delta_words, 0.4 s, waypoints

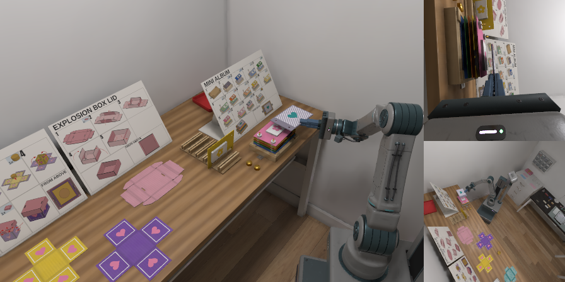R 342 814 1093, -95 0 31, 0 -100 -1, 2. Base. Camera 924, -3 63 77, 100 5 0

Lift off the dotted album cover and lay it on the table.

R right 106 down 17 away 63 cw 9 close 2
